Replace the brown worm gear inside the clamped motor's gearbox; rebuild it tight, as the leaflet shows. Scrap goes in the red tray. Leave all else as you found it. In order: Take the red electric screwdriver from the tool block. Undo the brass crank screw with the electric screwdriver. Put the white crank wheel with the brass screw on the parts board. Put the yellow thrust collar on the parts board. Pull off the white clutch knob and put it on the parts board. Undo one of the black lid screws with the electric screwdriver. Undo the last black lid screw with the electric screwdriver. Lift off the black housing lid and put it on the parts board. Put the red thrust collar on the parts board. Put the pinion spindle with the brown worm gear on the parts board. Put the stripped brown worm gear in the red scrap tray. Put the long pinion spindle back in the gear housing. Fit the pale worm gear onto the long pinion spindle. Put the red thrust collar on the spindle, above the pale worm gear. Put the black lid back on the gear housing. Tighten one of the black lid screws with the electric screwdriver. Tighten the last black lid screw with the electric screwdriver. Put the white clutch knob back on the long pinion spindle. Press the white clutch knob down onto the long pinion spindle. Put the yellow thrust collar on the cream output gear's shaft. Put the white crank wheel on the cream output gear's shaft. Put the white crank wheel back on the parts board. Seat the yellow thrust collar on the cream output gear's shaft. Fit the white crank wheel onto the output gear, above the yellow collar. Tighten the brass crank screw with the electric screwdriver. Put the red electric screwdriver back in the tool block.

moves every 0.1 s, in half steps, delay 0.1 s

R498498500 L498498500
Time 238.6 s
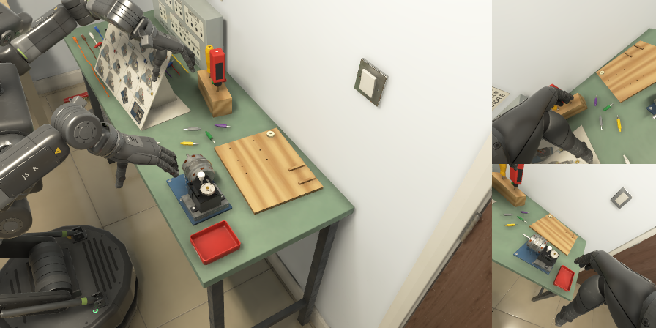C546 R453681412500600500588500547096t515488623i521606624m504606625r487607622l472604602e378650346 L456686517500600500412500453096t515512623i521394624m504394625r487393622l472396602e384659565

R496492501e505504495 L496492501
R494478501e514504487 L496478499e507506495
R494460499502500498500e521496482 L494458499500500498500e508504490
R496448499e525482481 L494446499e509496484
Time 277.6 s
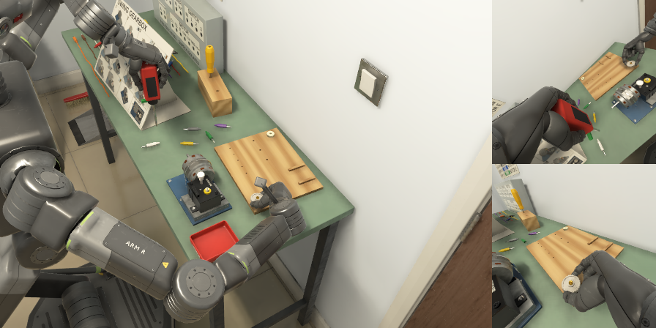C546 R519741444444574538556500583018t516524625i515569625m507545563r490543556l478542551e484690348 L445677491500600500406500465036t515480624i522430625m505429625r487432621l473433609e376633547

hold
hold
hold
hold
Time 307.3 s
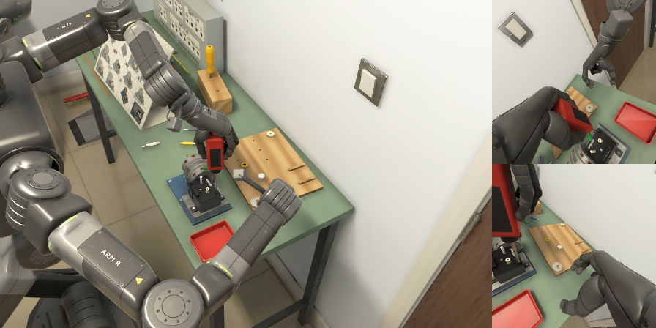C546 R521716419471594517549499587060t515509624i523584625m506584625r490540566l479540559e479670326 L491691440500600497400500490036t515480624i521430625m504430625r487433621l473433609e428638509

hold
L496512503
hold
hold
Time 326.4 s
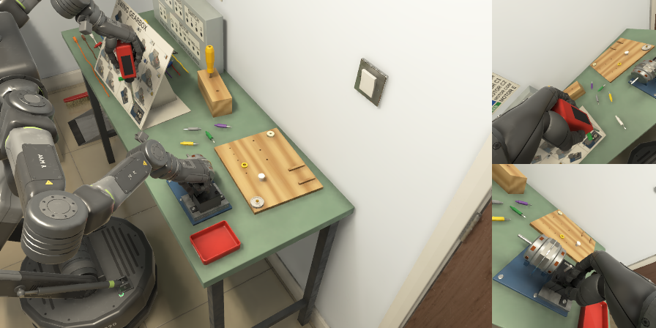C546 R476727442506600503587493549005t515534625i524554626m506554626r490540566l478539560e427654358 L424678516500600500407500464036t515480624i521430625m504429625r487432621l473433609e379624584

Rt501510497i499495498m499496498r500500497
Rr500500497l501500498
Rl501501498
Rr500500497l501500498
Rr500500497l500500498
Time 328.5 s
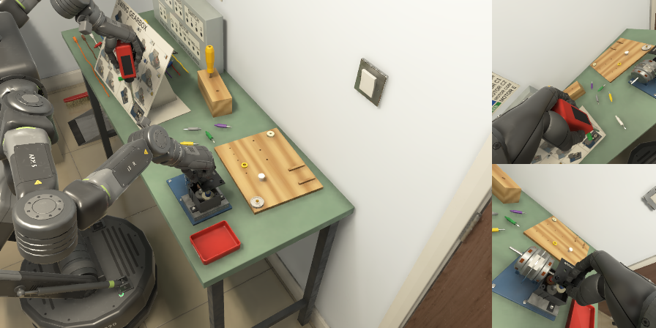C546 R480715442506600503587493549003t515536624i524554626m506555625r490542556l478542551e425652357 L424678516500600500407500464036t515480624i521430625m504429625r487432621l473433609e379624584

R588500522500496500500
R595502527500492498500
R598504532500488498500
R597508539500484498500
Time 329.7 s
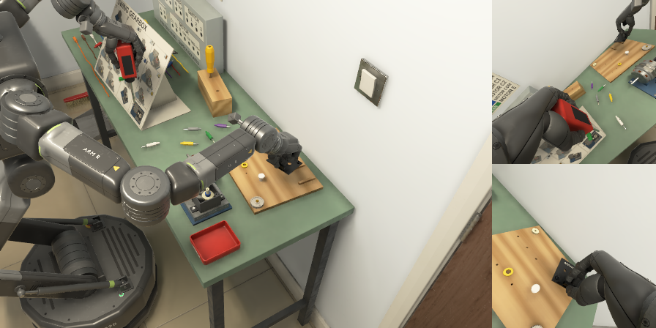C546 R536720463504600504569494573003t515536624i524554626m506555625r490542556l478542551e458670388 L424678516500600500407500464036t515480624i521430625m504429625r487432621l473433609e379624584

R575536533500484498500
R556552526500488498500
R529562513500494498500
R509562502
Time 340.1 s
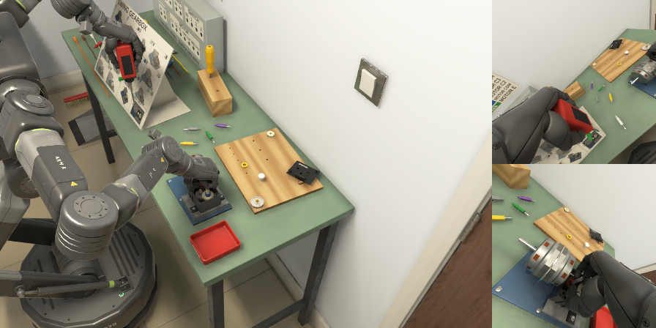C546 R480734449500600500586500551005t517533606i518562607m506543574r490540566l479539560e437662364 L424678516500600500407500464036t515481624i521430625m503430625r487433621l473433609e379625584

Rt500502500i500496500
Rt500503500i500496500
Rt501503500i501495500
Rt501503500i501495500
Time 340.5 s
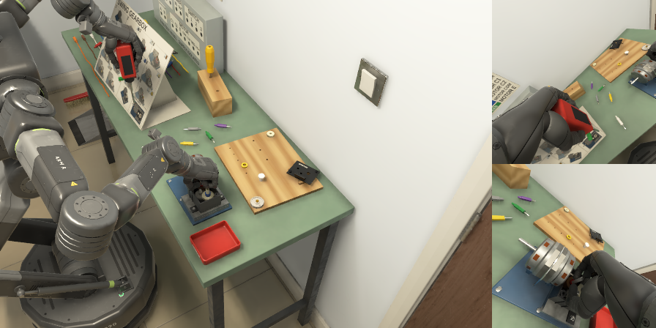C546 R480733449500600500586500551001t517534606i518558608m506543574r490540566l479539560e437662364 L424678516500600500407500464036t515481624i521430625m503430625r487433621l473433609e379624584

Rt500500499i500499499
Rt500502498i500497498m500500498r500500498l500501498
Rt500503497i500497497m500500497r500500497l501500497
Rt501504498i501496498m500500497
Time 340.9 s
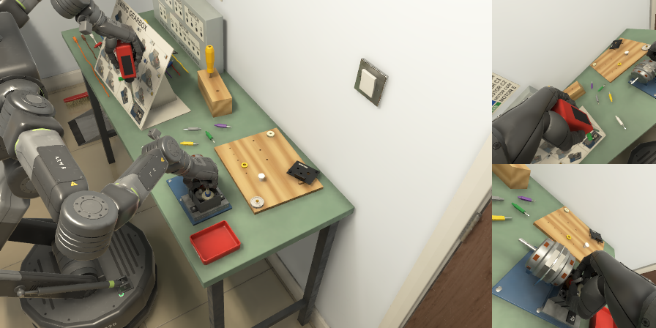C546 R480733449500600500586500551001t517534606i518557608m506543574r490540566l478539559e437662364 L424678516500600500407500464036t515481624i521430625m503430625r487433621l473433609e379625584

Rm500500497r500500497l501501497
Rm500500497r500500497l501500498
Rm500500497l500500498
R498498502m500500497r500500497l500500498
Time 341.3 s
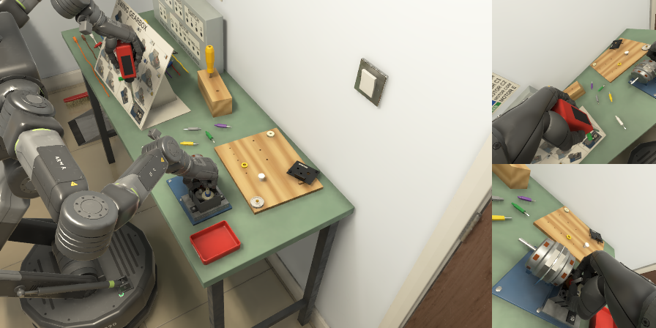C546 R480733449500600500586500551001t517534606i519557608m506543570r490540562l479540556e437661364 L424678516500600500407500464036t515481624i521430625m503430625r487433621l473433609e379624584

R498492502
R498484502m500500497r500501498l500501498
R498478500
R498476500
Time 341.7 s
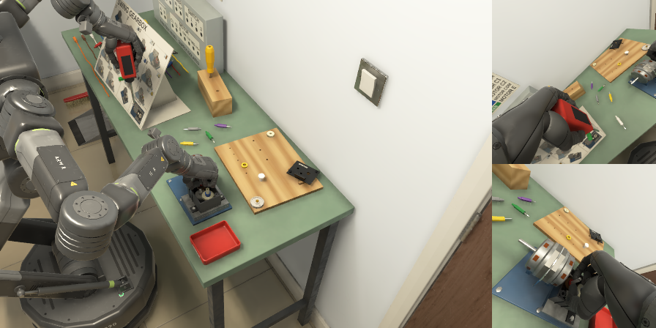C546 R480732449500600500586500551001t518534606i519557608m506543567r490540559l479540554e437661364 L424678516500600500407500464036t515481624i521430625m503430625r487433621l473433609e379625584

R498476502m500501499r500501499l500501499
R498476502
R498478502
R500478500r499501499
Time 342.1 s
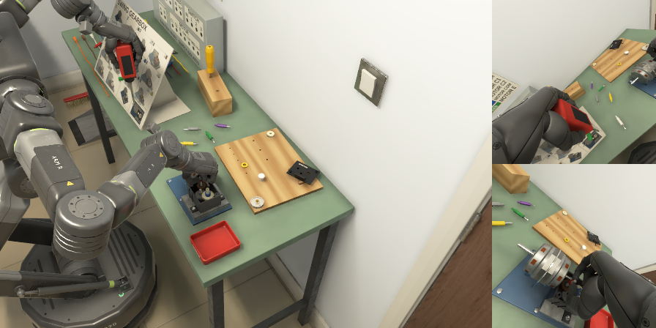C546 R480728449500600500586500551001t518534606i519557608m506544565r490541558l478541552e436660363 L424678516500600500407500464036t515481624i521430625m503430625r487433621l473433609e379624584

R500478500
R498478502 Lt501462487i499522493m502513495
R499476504
R503476506
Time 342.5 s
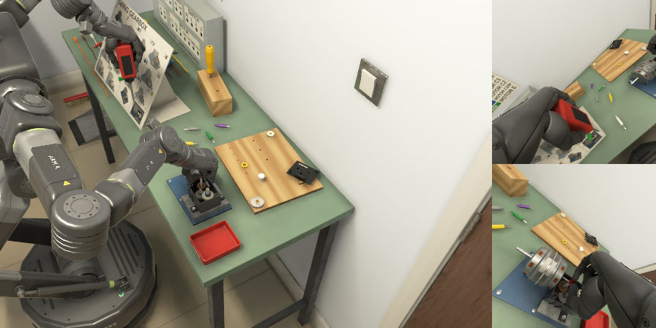C546 R480724449500600500586500551001t518534606i519557608m506544565r490542558l478541552e436659363 L424678516500600500407500464036t515481624i521430625m504430625r487433621l473433609e379624584

R521480516
R540488531
R561494545
R573498553e559528552
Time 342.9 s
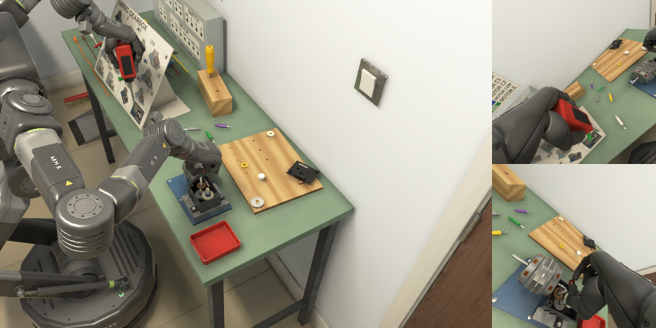C546 R483721452500600500586500551001t518534606i519557608m506544565r490542557l478541552e439661365 L424678516500600501407500464036t514481624i521430625m505430625r487433621l473433609e379624584

R580500558
R585502561
R581520560
R576538557
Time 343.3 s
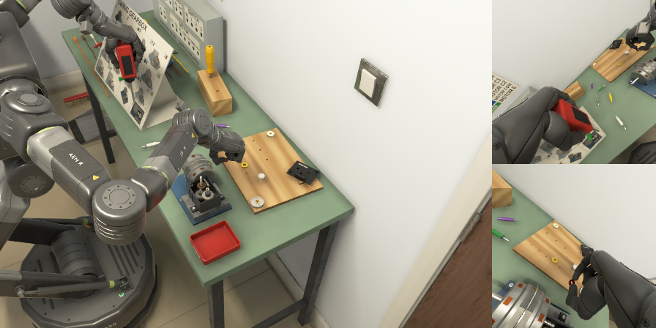C546 R499721463500600500586500551001t518534606i519557608m506544565r490542557l478541552e450667376 L424678516500600501407500464036t514481624i521430625m505430625r487433621l473433609e379624584

R566560547
R554574539
R542578529
R531570523
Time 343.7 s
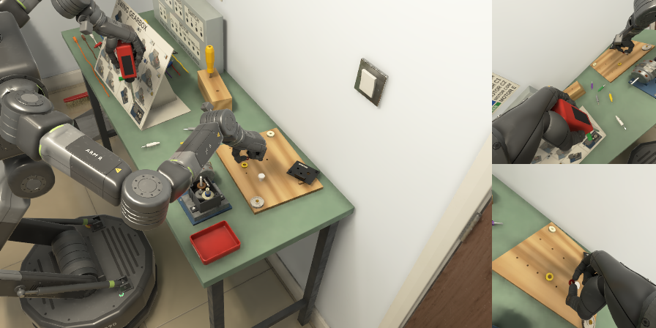C546 R513732473499600500586501551001t518534606i519557608m506544565r490542557l478541552e458674389 L424678516500600500407500464036t514481624i521430625m505430625r487433621l473433609e379624584

R519558515
R510546508
R503530504e502508510
R500516502
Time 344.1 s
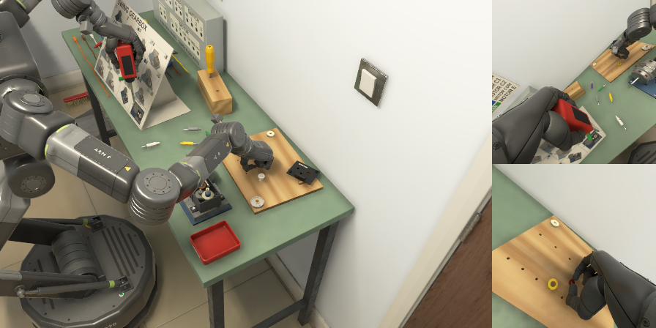C546 R518744477500600500586501551001t518534606i519557608m506544565r490542557l478541552e460680396 L424678516500600500407500464036t514481624i521430625m505430625r487433621l473433609e379624584

hold
hold
hold
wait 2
R496498499
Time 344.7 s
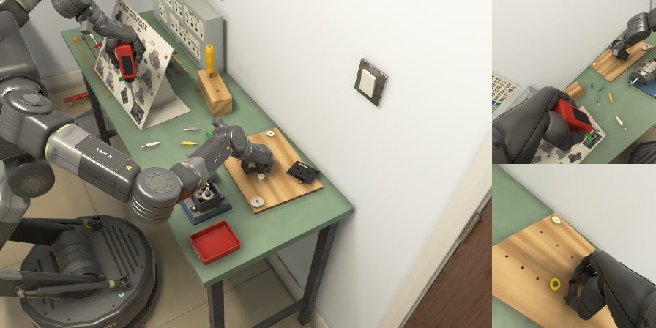C546 R518746477500600500586500551001t518534606i519557608m506544565r490542557l478541552e460680397 L424678516500600500407500464036t514481624i521430625m505430625r487433621l473433609e379624584

hold
R496496499 Lt502461487m499513495
hold
hold
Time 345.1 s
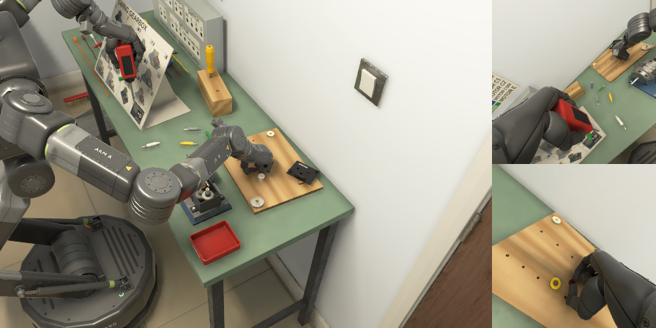C546 R518746477500600500586500551001t518534606i519557608m506544565r490542557l478541552e460680396 L424678516500600500407500464036t515481624i521430625m505430625r487433621l473433609e379624584

hold
Rt500502499i500498499
Rt499500500i500499500
Rt500499500i500501500
Rt500498500i500502500
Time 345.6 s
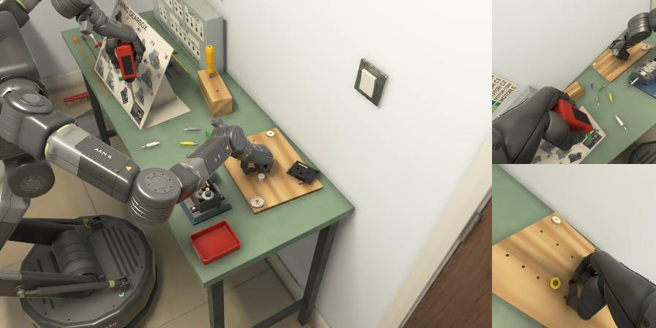C546 R518746476500600500586500551002t517534606i519557608m506544565r490542557l478541552e460680396 L424678516500600500407500464036t515481624i521430625m504430625r487433621l473433609e379624584

Rt501497500i500503500
Ri499505500m500499504r500498503l500499502
Rt500499500m500500506r501497504l501497503
Rm500500506r500499506l501497504
